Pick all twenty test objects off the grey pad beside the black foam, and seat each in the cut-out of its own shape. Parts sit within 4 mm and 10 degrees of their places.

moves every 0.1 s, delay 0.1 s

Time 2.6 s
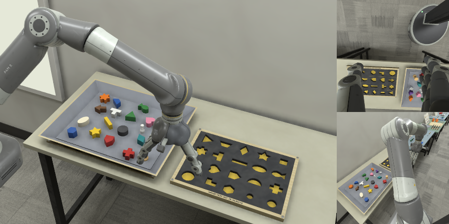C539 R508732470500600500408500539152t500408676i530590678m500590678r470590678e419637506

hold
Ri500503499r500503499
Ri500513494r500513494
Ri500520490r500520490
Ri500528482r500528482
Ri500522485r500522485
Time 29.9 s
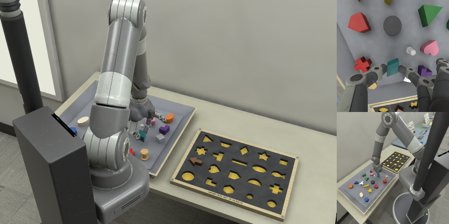C539 R481789568503600503562496578026t500474675i530614666m500523678r470613666e477632520

R544493498500508500500i500496503r500493504
R552498497500511501500i500496502
R557500496500512501500i500499501r500495503
R559500496500511500500i500500499r500495503
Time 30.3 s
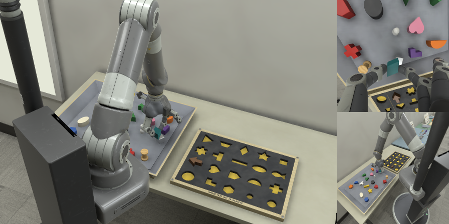C539 R501787566502600502573497568026t500474675i530607670m500523678r470605671e489632516

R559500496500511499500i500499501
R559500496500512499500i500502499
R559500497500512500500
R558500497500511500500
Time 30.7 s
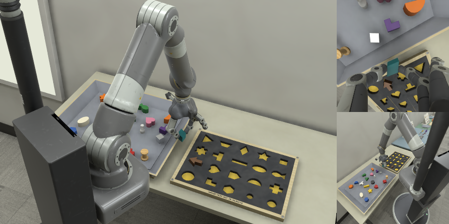C539 R528787564503600502584497554026t500474675i530607671m500523678r470601674e501636514

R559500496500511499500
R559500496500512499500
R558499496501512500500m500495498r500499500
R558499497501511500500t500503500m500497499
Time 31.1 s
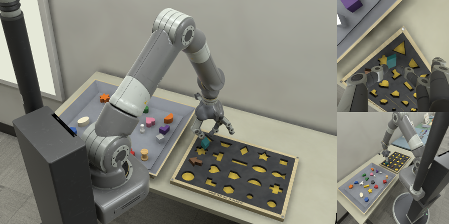C539 R554787562503600501592497538016t500477674i530608670m500517676r470601674e513643512

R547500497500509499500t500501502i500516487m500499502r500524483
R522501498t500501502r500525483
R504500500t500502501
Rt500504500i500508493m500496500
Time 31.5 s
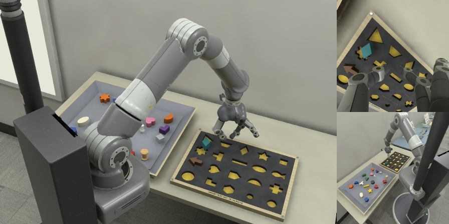C539 R570787560503600501596497528014t500478676i530618663m500516678r470620660e518647511

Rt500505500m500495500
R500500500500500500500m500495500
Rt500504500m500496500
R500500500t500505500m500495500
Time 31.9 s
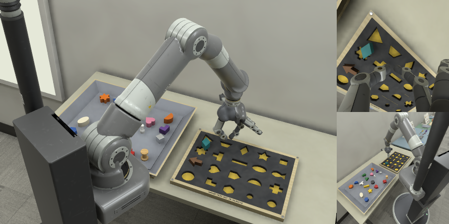C539 R570787560503600501596496528005t500483676i530622660m500511678r470624657e518647511

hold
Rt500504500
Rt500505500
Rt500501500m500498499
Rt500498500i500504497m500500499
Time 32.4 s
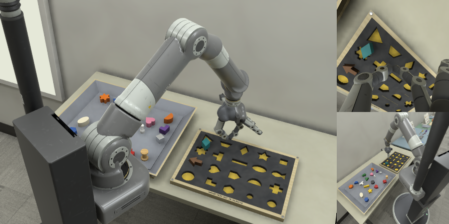C539 R570787560503600501596496528000t500488676i530622659m500508679r470624657e518647511

R499499500t500490500m500509500
R495499500500499500500t500483500i500502498m500519500
R491499501500498500500t500482500m500521500
R486499501500498500500m500516500
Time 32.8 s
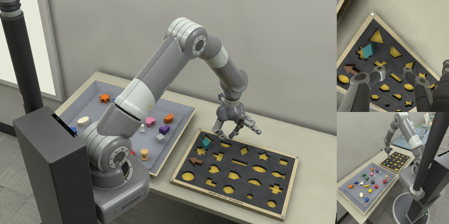C539 R568786561503600501595496530025t500474676i530625657m500523678r470624657e517646511

R482500501500497500500
R479500502500496500500
R477500502500496500500
R476500501500496500500
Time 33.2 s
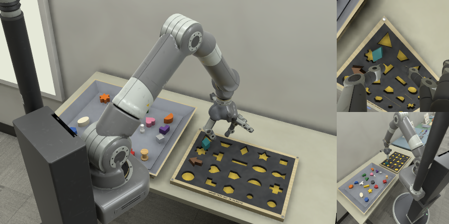C539 R558786562504600501594496535040t500467676i530625657m500531678r470624657e513643512

R477499501500495500500
R479500502500496500500
R482502501500497501500
R488504501
